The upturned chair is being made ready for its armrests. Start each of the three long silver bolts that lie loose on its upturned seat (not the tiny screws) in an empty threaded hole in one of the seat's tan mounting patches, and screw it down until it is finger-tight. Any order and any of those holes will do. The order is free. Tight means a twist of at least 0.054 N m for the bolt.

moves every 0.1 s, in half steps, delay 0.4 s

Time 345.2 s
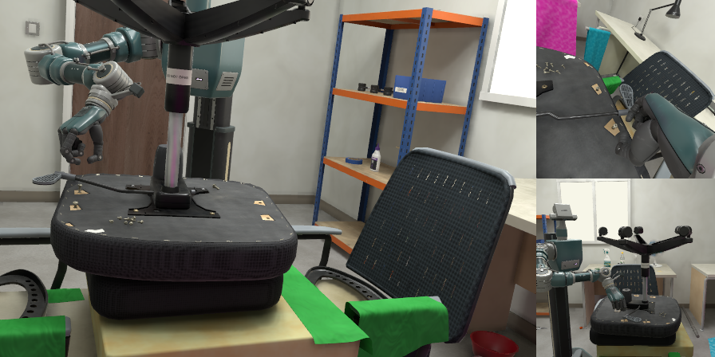C512 R404569552511599487437497423009t517530606i518564607m506544574r490540566l479539559e352520633

R504508502494540500500e534512482
R501508503493540501500e536514483
R503508503493538501500e537518485
R504508502494538500500e537518485
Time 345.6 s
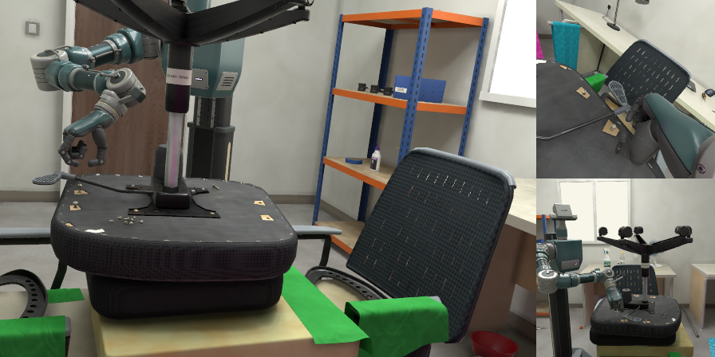C512 R404571552505598479416493446009t517530606i518564607m506544574r490540566l479539559e358524630

R502508501494540500500e539516486
R504508502494540500500
R504508502493538501500
R503512499493538501500
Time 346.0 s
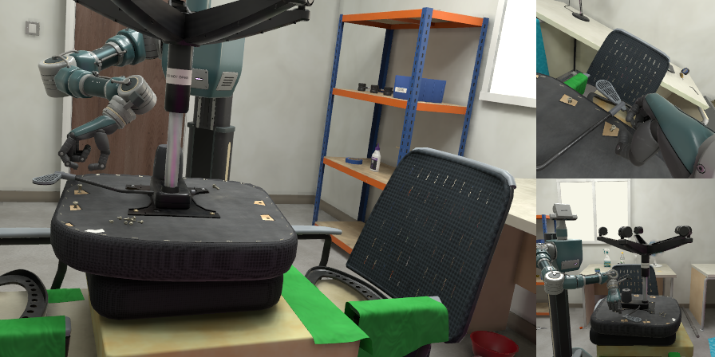C512 R403573552499597475405491469009t517530606i518564607m506544574r490540566l479539559e365528626

R502514496493536501500
R501516492496524500500
R501516487
R499510491
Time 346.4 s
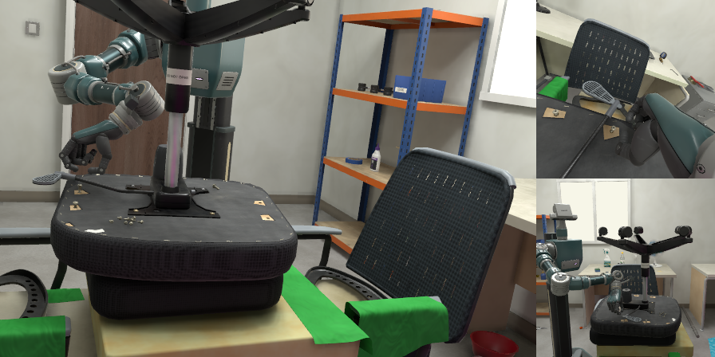C512 R403574552492595471401491496009t517530606i518564607m506544574r490540566l479539559e374531624

R501504498500500500500
hold
hold
hold
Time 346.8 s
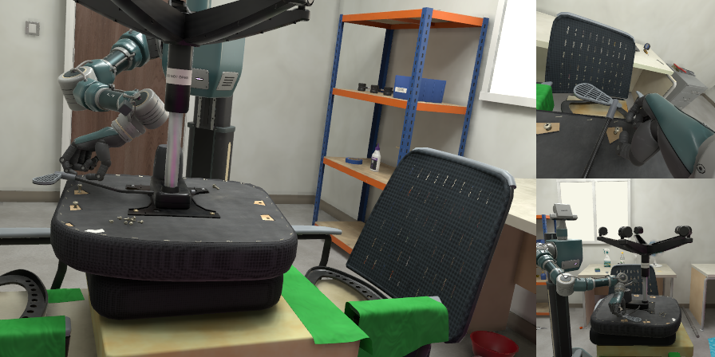C512 R403578549488595470401491511009t517530606i518564607m506544574r490540566l479539559e379533623

R503502499
R503506497
R504508495
R503510493
R503512493
R503514497
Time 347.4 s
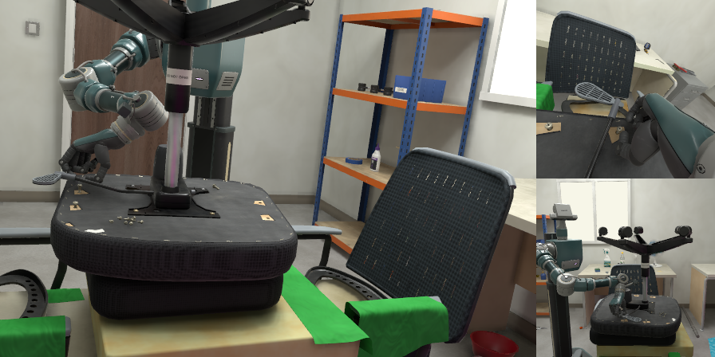C512 R403578549488595470401491511009t517530606i518564607m506544574r490540566l479539559e379533623

R503514499
R501512498
R500510500
R500506500
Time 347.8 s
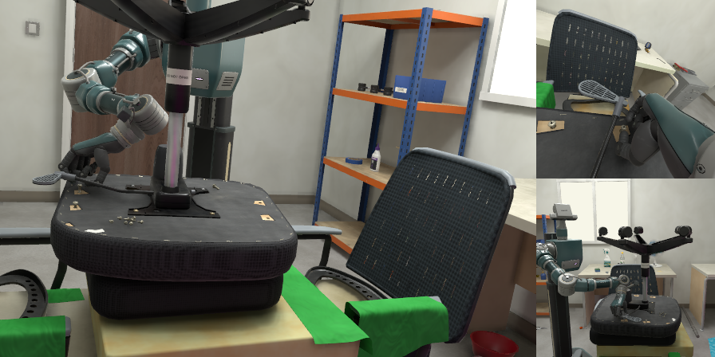C512 R404581548488595471401491511009t517530606i518564607m506544574r490540566l479539559e381534622

R502502501
hold
hold
R501494503t500499501e497492497
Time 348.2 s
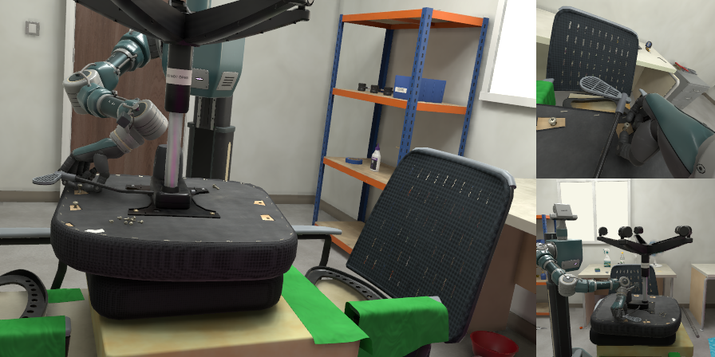C512 R404583547488595470401491511009t517530606i518564607m506544574r490540566l479539559e382534623

R501486503
hold
R500494500
hold
hold
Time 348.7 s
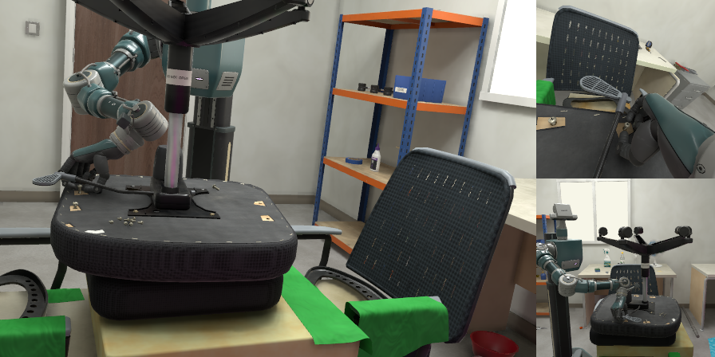C512 R404582547488595470401491511010t517529607i518564607m506544574r490540566l479539559e381533622

hold
Rt500505500i500495501
hold
Ri501495500
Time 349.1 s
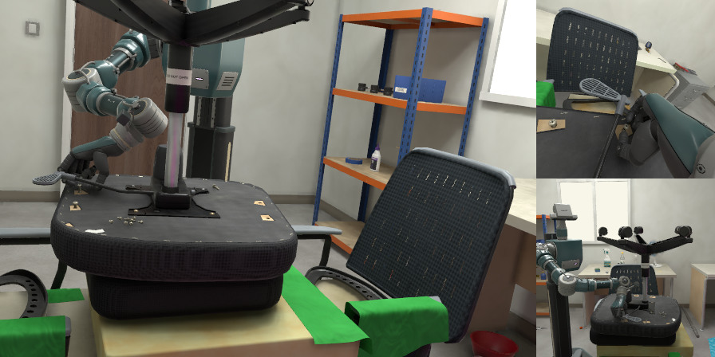C512 R403582547488595470401491511010t517529607i518564607m506544574r490540566l479539559e381533622

Ri501494499
Rt500501500i501494500
Rt500502500i500495500
Rt500503500i500500499
Rt500500499i500498498r500501499
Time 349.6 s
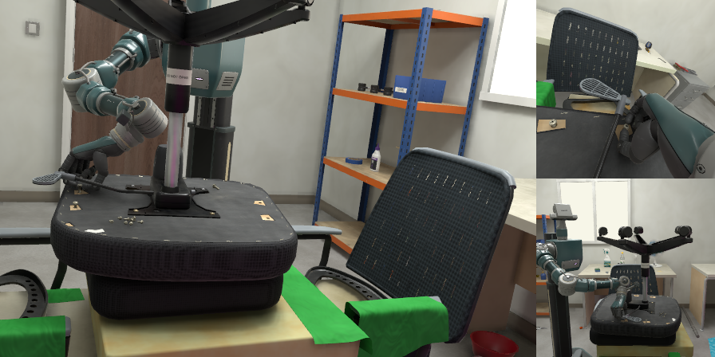C512 R403582547488595470401491511002t517534607i518559608m506544574r490540566l479539559e381533622

Rt501501498i501496498m500500497r500500497l500500498
hold
Rt501502498m500500497r500500497l500500497
Rm500500497r500500497
Rt500502499m500500497r500500497l501501498
Rm500500497r500501498l501501498
